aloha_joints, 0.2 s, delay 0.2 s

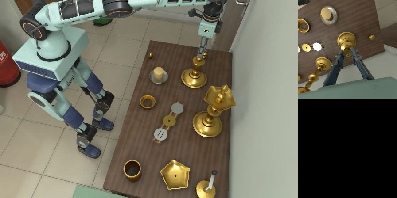R joints -2 63 48 50 -42 80 -140, 651 239 207, 0 1 -100, 4 100 1, 27. Torso joints 405. Base. Camera 676 -526 932, -19 51 -84, 94 34 -1
[-0.040, 1.104, 0.843, 0.877, -0.735, 1.391, -2.443, 0.19, 0.405, 0.000, 0.000, 0.000]

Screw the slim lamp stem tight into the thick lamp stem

[-0.076, 1.069, 0.731, 0.889, -0.641, 1.354, -1.710, 0.14, 0.406, 0.000, 0.000, 0.000]
